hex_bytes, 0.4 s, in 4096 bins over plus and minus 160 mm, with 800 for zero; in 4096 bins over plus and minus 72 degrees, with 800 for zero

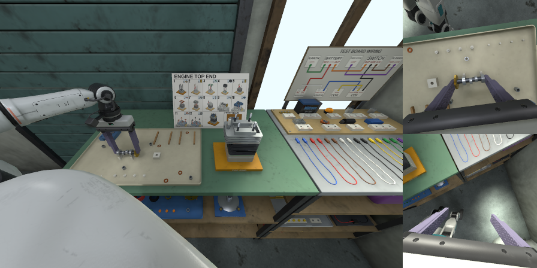R 438 207 25, 0 100 0, 83 0 -56, 128. L -334 458 401, 0 99 -11, -100 0 -1, 87. Base. Head 34 42. Camera 506, 0 67 74, 100 0 0

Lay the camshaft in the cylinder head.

8008008008008008000008575BA5578007F080066A800800800800800
